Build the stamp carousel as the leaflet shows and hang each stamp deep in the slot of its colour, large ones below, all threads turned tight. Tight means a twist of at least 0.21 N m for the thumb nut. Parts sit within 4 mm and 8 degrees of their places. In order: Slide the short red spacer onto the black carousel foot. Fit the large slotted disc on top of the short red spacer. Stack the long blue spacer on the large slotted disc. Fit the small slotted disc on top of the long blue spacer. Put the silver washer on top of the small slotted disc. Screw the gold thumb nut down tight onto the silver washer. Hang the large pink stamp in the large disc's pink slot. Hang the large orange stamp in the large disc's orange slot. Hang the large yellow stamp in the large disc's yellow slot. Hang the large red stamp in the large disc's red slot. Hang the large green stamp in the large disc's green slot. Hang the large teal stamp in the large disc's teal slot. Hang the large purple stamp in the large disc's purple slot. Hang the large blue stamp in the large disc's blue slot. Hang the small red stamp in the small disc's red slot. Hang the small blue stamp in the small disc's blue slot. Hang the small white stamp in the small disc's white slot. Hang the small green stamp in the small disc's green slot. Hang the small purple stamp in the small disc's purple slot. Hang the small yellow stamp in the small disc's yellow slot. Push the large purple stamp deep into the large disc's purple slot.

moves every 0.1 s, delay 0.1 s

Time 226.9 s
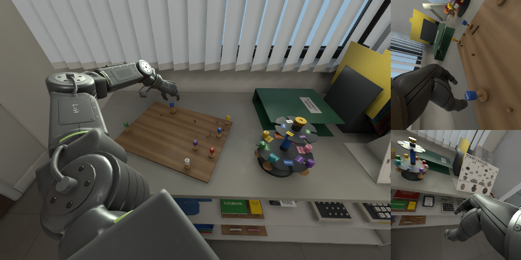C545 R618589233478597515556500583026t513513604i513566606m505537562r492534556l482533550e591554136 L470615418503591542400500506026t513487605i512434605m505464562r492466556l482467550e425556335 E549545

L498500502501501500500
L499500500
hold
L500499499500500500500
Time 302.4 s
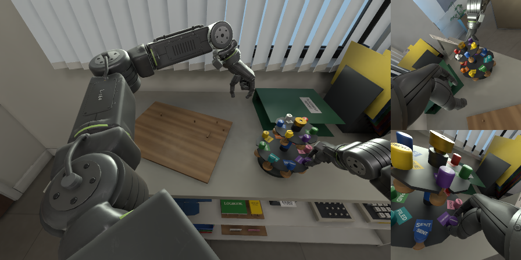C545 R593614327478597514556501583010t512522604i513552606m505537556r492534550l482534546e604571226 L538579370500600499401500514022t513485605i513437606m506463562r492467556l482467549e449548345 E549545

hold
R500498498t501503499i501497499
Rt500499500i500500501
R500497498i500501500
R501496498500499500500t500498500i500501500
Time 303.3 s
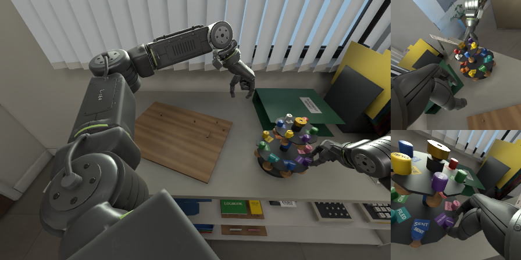C545 R594610325477597513551501586015t512518604i513555606m505537556r492534550l482534546e605569225 L538579370500600499401500514022t513485605i513437606m506463562r492467556l482467549e449548345 E549545

R513453458500483500500t500496500m500501503l500499503e518477461
R512452453500482501500m500500504r500500503l501499502
R511451451500482501500m500499504l501500502
R511453451500482501500
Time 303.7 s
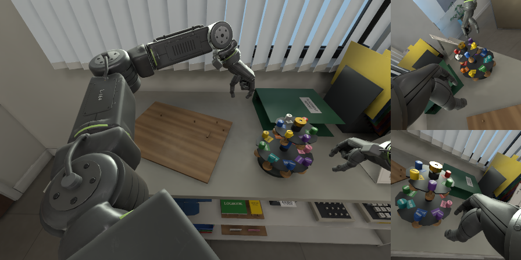C545 R598596313476597509535500594026t512513604i512565606m505537560r492534554l482533548e610563214 L538579370500600499401501514022t513485605i513437606m506463562r492467556l482467549e449548345 E549545

R510458456500484500500r500500501l500500501
R508466462500487500500l500500501
R506477472499491500500
R504487481499494501500
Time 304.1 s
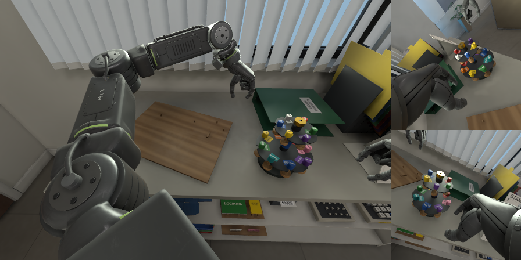C545 R601584301475597505519500598026t512513604i512565606m505537562r492534555l482533550e613559203 L538579370500600499401501514022t513485605i513437606m506463562r492467556l482467549e449548345 E549545

R502494489
hold
hold
hold
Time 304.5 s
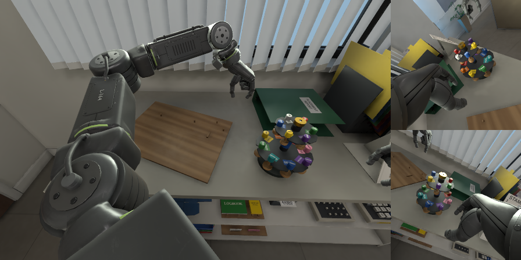C545 R602582297474597503515501599026t512513604i512565606m505537562r492534555l482533550e613558200 L538579370500600499401500514022t513485605i513437606m506463562r492467556l482467549e449548345 E549545

hold
hold
hold
hold
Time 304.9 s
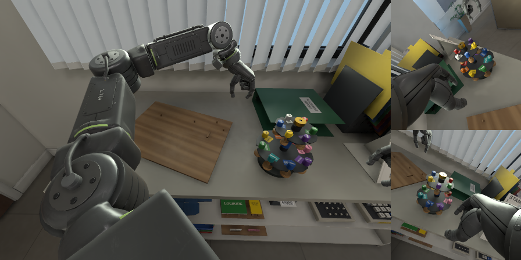C545 R602582297474596503515501599026t512513604i512565606m505537562r492534555l482533550e613558200 L538579370500600499401500514022t513485605i513437606m506463562r492467556l482467549e449548345 E549545

hold
hold
hold
hold
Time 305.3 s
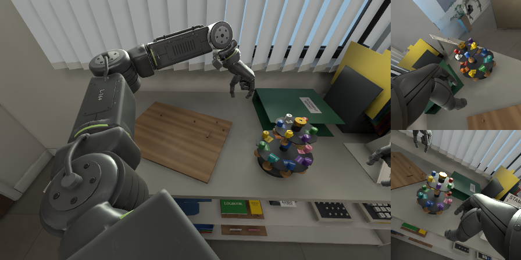C545 R602582297474596503515501599026t512513604i512565606m505537562r492534555l482533550e613558200 L538579370500600499401500514022t513485605i513437606m506463562r492467556l482467549e449548345 E549545

done
